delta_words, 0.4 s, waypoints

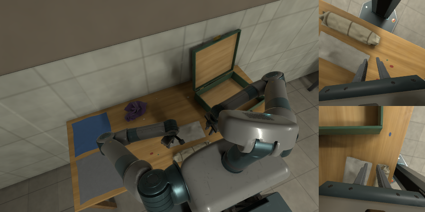R 299 1081 480, 0 100 0, 39 0 -92, 33. L 28 1069 386, 0 100 0, -60 0 -80, 33. Base. Camera 1168, -3 84 54, 100 4 0

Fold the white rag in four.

R left 22 up 2 away 56 ccw 25 L right 39 down 2 away 15 cw 11 B500500500
